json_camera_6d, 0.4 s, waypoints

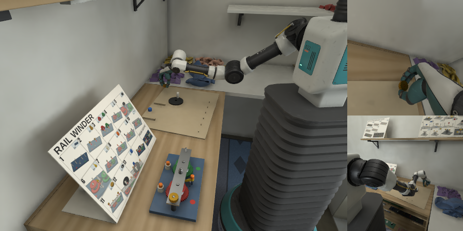R -53 -194 1380, -1 84 54, -67 -41 62, 23, tips 15 28 124, 24 65 125, 6 66 125, -10 40 61, -21 40 55. Base. Camera 642, 0 -84 -54
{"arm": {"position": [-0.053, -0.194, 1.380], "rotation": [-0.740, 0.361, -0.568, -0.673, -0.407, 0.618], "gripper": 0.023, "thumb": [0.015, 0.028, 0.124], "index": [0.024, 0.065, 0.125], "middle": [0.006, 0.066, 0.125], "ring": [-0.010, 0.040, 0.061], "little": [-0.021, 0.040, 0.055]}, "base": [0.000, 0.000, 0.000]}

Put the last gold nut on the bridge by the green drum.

{"arm": {"position": [-0.052, -0.240, 1.351], "rotation": [-0.739, 0.362, -0.568, -0.673, -0.406, 0.618], "gripper": 0.008, "thumb": [0.017, 0.046, 0.119], "index": [0.022, 0.056, 0.123], "middle": [0.006, 0.057, 0.122], "ring": [-0.010, 0.041, 0.058], "little": [-0.021, 0.041, 0.051]}, "base": [0.000, 0.000, 0.000]}
